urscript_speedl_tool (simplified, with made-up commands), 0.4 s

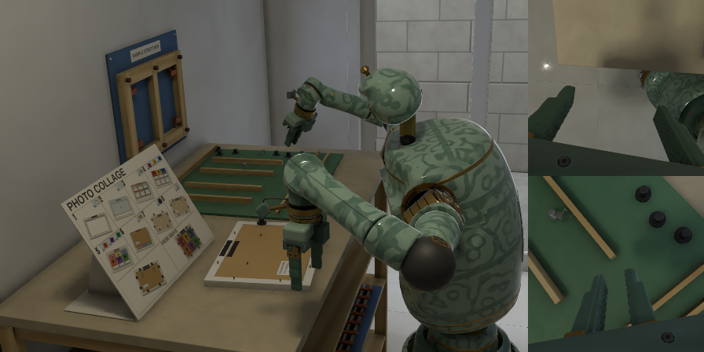R 52 689 2193, -34 88 34, 70 0 71, 21. L 48 659 1216, -1 100 0, 47 0 88, 86. Base. Camera 791, -2 35 94, 100 6 0

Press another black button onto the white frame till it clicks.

right: speedl(in_tool([0.105, 0.155, 0.128, -0.25, 0.22, 0.41]), a=5)
right: rq_move(206)
left: speedl(in_tool([0.000, 0.000, 0.000, 0.00, 0.00, 0.00]), a=5)
left: rq_move(56)
set_base([0.000, 0.000, 0.000])
